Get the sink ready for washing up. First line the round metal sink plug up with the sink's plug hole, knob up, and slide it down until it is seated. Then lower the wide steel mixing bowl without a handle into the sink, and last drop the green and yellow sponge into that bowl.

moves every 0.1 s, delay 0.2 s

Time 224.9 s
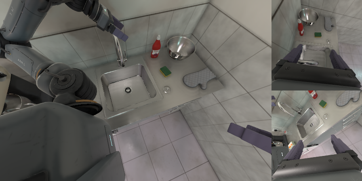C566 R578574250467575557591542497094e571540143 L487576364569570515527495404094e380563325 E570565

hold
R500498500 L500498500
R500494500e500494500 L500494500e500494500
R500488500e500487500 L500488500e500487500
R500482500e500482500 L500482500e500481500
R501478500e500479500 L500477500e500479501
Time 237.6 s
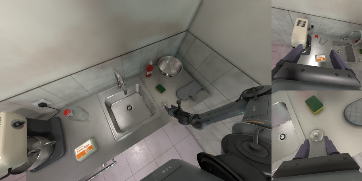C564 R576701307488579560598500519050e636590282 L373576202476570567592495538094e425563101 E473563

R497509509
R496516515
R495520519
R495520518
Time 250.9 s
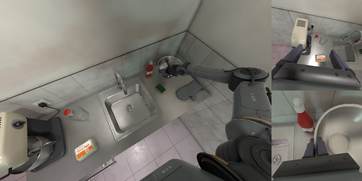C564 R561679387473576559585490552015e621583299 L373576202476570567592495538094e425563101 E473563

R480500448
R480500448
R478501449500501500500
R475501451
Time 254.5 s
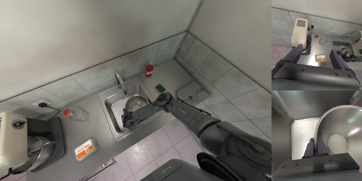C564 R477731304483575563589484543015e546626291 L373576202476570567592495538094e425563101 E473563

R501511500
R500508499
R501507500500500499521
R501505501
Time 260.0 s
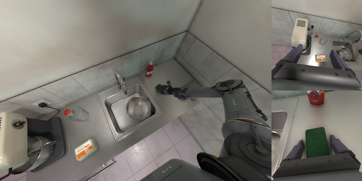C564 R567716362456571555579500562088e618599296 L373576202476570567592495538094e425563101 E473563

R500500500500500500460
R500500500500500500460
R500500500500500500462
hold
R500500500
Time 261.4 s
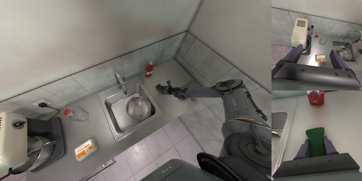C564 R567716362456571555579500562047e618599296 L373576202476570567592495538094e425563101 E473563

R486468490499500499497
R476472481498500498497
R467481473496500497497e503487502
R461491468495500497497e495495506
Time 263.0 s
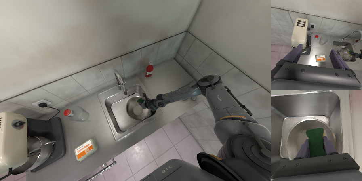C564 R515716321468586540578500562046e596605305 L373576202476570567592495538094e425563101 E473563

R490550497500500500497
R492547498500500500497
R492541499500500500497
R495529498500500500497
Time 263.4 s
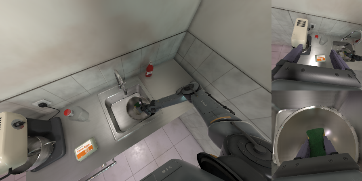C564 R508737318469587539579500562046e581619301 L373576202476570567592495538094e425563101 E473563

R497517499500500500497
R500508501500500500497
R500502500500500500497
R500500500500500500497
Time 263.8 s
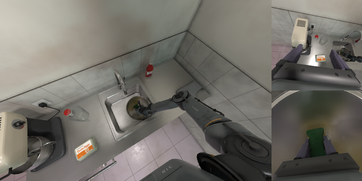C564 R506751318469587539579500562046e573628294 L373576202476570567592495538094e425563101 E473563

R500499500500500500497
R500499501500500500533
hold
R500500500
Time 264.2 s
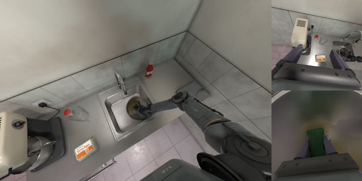C564 R506752318469587539579500562045e572628294 L373576202476570567592495538094e425563101 E473563

hold
hold
hold
R500499500
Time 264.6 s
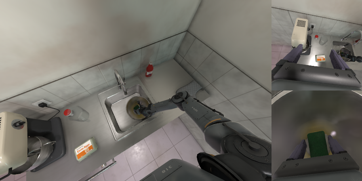C564 R506751318469587539579500562074e572628294 L373576202476570567592495538094e425563101 E473563

R501494499
R502487498
R505476495
R507465492
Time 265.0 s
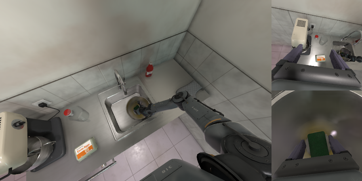C564 R506750317469587539579500562078e573627295 L373576202476570567592495538094e425563101 E473563

R508457491501500501500e526473517
R507452491502500501500
R507450491502500502500
R508449491503500503500
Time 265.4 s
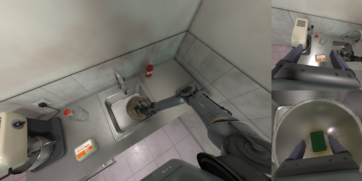C564 R509736314469586540578500562078e583619301 L373576202476570567592495538094e425563101 E473563

R508449491504500503500
R507450491504500503500
R506453492504500503500
R506459493504500503500
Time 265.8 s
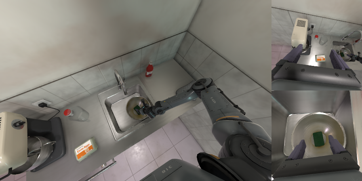C564 R512714310466583543578500562078e595607304 L373576202476570567592495538094e425563101 E473563

R504471494503500503500
R502482497
R500492499
hold
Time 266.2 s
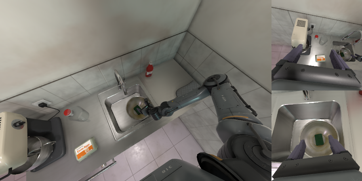C564 R514696307462579548579500562078e605600304 L373576202476570567592495538094e425563101 E473563

hold
hold
hold
hold
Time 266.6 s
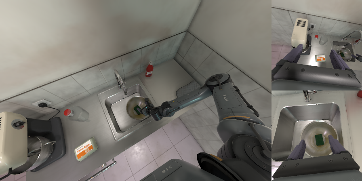C564 R514694307462579548579500562078e606599304 L373576202476570567592495538094e425563101 E473563

hold
hold
hold
hold
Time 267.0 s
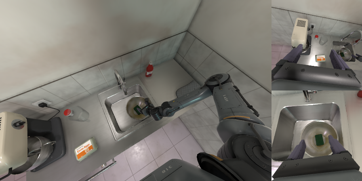C564 R514694307462579548579500562078e606599304 L373576202476570567592495538094e425563101 E473563

hold
hold
hold
hold
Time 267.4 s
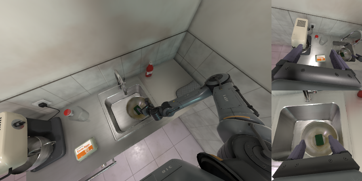C564 R514694307462579548579500562078e606599304 L373576202476570567592495538094e425563101 E473563

done
